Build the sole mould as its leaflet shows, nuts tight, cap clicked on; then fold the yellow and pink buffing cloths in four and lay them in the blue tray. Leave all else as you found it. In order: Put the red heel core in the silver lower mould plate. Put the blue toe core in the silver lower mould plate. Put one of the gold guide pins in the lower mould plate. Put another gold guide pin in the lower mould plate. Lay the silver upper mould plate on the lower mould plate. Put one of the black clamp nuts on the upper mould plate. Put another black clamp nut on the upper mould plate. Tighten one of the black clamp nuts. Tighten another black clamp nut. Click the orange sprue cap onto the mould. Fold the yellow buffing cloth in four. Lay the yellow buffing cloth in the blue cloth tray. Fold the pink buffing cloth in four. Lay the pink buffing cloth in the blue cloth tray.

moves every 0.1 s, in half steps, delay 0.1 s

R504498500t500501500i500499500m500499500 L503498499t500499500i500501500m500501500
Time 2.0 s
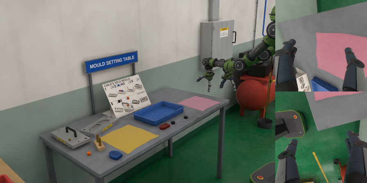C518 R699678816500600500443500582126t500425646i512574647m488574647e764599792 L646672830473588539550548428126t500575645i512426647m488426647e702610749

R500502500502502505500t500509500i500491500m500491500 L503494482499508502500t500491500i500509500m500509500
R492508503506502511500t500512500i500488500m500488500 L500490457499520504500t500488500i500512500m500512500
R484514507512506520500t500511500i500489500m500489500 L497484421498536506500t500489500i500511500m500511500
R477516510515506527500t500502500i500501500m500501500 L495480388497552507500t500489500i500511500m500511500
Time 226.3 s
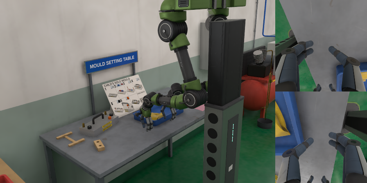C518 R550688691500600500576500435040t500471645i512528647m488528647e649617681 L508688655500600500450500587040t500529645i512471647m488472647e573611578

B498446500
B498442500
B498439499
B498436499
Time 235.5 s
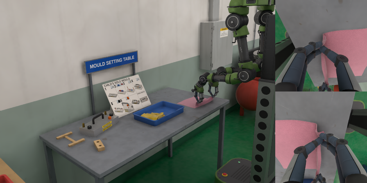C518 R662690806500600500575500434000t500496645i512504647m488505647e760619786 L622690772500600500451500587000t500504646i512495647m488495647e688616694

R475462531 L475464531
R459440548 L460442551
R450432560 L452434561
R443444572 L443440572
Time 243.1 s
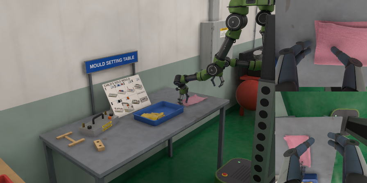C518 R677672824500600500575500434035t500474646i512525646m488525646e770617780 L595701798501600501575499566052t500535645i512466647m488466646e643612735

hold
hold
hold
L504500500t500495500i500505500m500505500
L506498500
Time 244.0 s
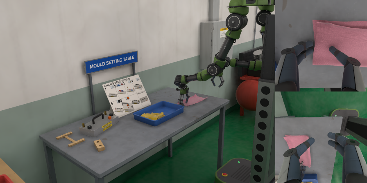C518 R677672824500600500575500434035t500474646i512525646m488525646e770617780 L596701798501600501575499566039t500529645i512473647m488472646e644612735

L509500506t500495500i500505500m500505500
L509500504t500495500i500505500m500505500
L509500506t500495500i500505500m500505500
L507500503t500496500i500505500m500505500
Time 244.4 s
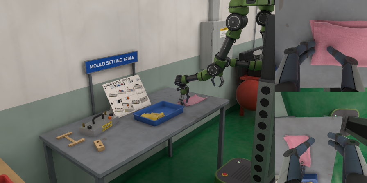C518 R677671824500600500575500434035t500474646i512525646m488525646e770617780 L598701800501600501575498566028t500523645i512478647m488478646e644612735

L507500503t500496500i500505500m500505500
L507498503t500496500i500505500m500505500
L509498506t500496500i500505500m500505500
L509498506t500496500i500505500m500505500
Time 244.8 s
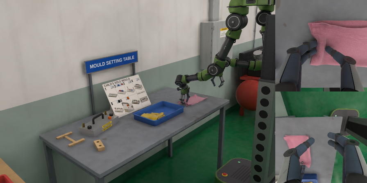C518 R677672824500600500575500434035t500474646i512525646m488525646e770617780 L599701800501600501575499566018t500518645i512483647m488483647e645612735

L509498506t500496500i500505500m500505500
L509498506t500496501i500505500m500505500
L509496506t500496501i500505500m500505500
L507496505t500496500i500505500m500505500
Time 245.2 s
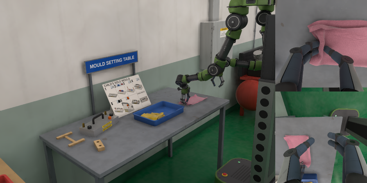C518 R677671824500600500575500434035t500474646i512525646m488525646e770617780 L600701801501600501575499566007t500513646i512488647m488489647e645613735

L506496502t500495500i500506500m500505500
Lt500494499i500507499m500506499
Lt500494500i500507499m500506500
Lt500499499i500508498m500507499
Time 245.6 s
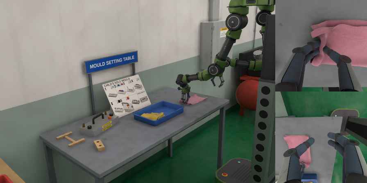C518 R677671824500600500575500434035t500474646i512525646m488525646e770617780 L600701802501600501575499566003t500511646i512491648m488491648e646613735

Li500509498m500508498
Lt500493497i500507497m500507497
Lt500480491i500514492m500515492
Lt500471484i500522488m500522488
Lt500469480i500525485m500525485
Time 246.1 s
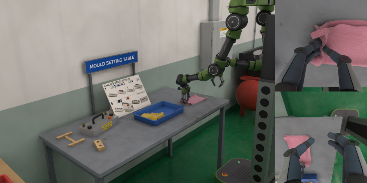C518 R677672824500600500575500434035t500474646i512525646m488525646e770617780 L600701802501600501575499566000t500510646i512494647m488493648e646613735

L507486503t500469481
L513466510m500525486
L521446517
L528432522499500502500
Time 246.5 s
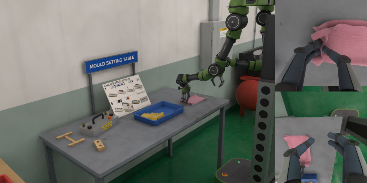C518 R677672824500600500575500434035t500474646i512525646m488525646e770617780 L601698803501600501575499566000t500509645i512494647m488494647e648613734

L533426524
L536424529497500501500
L542430534
L548438541
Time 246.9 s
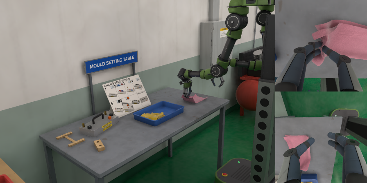C518 R677671824500600500575500434035t500474646i512525646m488525646e770617780 L607686807500600500575500566000t500509645i512494647m488494647e652615733

L558450549
L565464554
L568480557
L568498557
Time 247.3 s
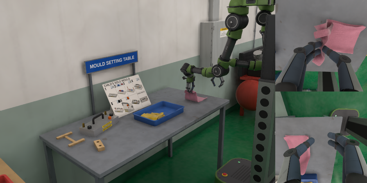C518 R677672824500600500575500434035t500474646i512525646m488525646e770617780 L616678815500600500575500566000t500509645i512494647m488494647e655615735

L564514556
L563528553
L557536546
L551542540
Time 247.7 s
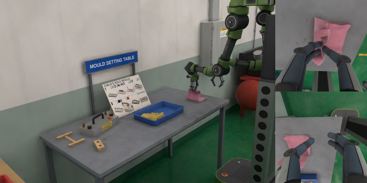C518 R677671824500600500575500434035t500474646i512525646m488525646e770617780 L626681825500600499575500566000t500509645i512494647m488494647e656614739

L541542533
L535542527
L530544523
L527546519
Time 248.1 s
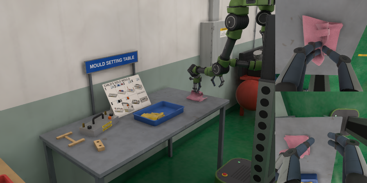C518 R677672824500600500575500434035t500474646i512525646m488525646e770617780 L633688830500600499575500566000t500509645i512494647m488494647e656613743

L523546518
L520544514
L515534510
hold
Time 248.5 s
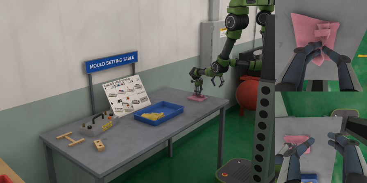C518 R677672824500600500575500434035t500474646i512525646m488525646e770617780 L637696834500600500575500566000t500509645i512494647m488494647e656611748

hold
hold
hold
L494478493
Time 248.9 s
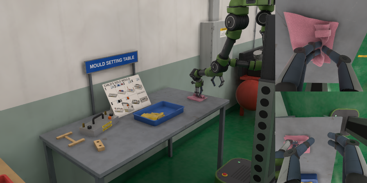C518 R677672824500600500575500434035t500474646i512525646m488525646e770617780 L638697834500600500575500566000t500509645i512494647m488494647e656611748

L488456487
L478436479
L472428472
L462428466
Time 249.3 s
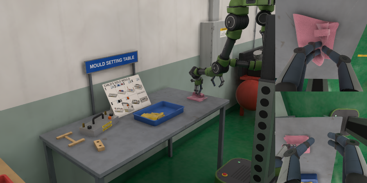C518 R677672824500600500575500434035t500474646i512525646m488525646e770617780 L635689832500600500575500566000t500509645i512494647m488494647e657613744

L454432458
L448444453
L445458448
L445474448
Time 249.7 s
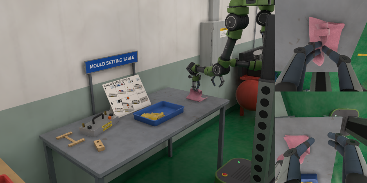C518 R677672824500600500575500434035t500474646i512525646m488525646e770617780 L626679825500600500575500566000t500509645i512494647m488494647e656614738

L448490451
L460500460
L474506474
L499516497
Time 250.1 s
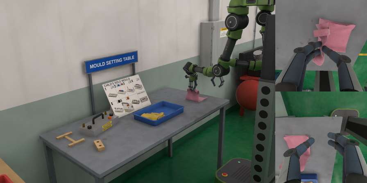C518 R677671824500600500575500434035t500474646i512525646m488525646e770617780 L619678818500600500575500566000t500509645i512494647m488494647e655615736

L522526520
L542534536
L550540541
L547544538
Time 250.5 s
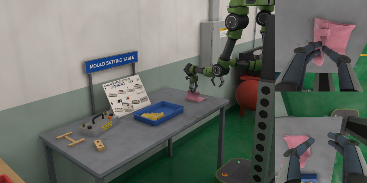C518 R677672824500600500575500434035t500474646i512525646m488525646e770617780 L624684822500600500575500566000t500509645i512494647m488494647e655614738

L541546531
L533546526
L528548522
L526546517
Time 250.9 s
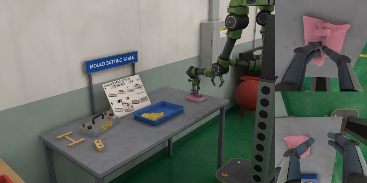C518 R677671824500600500575500434035t500474646i512525646m488525646e770617780 L630692827500600499575500566000t500509645i512494647m488494647e655613742

L520540514
L513528510
hold
hold
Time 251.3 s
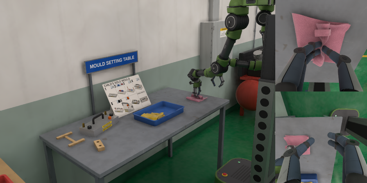C518 R677672824500600500575500434035t500474646i512525646m488525646e770617780 L632697830500600500575500566000t500509645i512494647m488494647e655612745

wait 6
Lt500474484i500521488m500521488
Lt500489493i500507494m500506494
Lt500509500i500489499m500489499
Lt500516501i500483500m500483500
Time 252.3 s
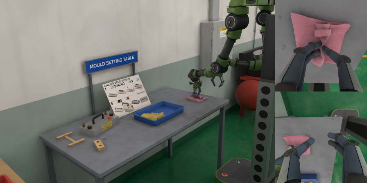C518 R677672824500600500575500434035t500474646i512525646m488525646e770617780 L632697830500600500575500566000t500509644i512493646m488492646e655612745

L501500498t500519502i500481501m500482501
Lt500512501i500488501m500489501
Lt500504500i500496500m500496500
hold
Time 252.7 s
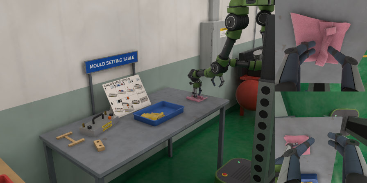C518 R677672824500600500575500434035t500474646i512525646m488525646e770617780 L632698830500600500575500566034t500526646i512475647m488476647e655612745

Lt500499500
L502500501
L506502502
L509504506
L513506510
L518506514
